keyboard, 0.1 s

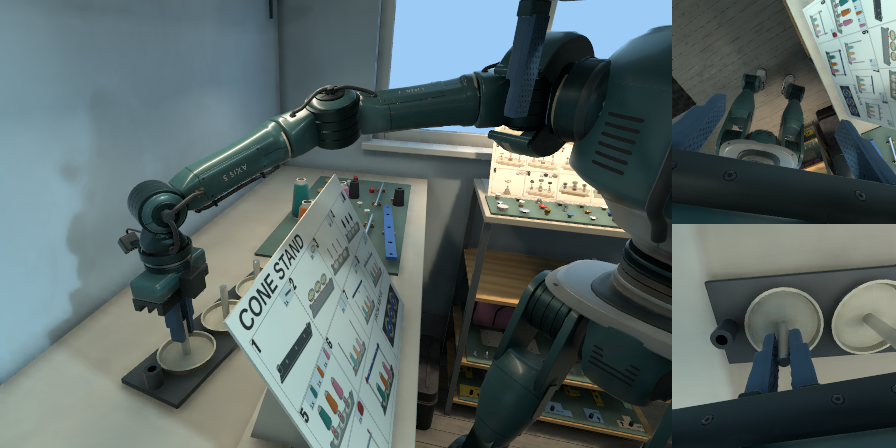R -228 411 476, 2 100 1, 26 -2 97, 12. L 187 38 281, 0 100 0, -58 0 82, 110. Base. Camera 1295, 1 42 91, 100 -3 0

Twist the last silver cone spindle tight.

R> a1 s1 e12 x12
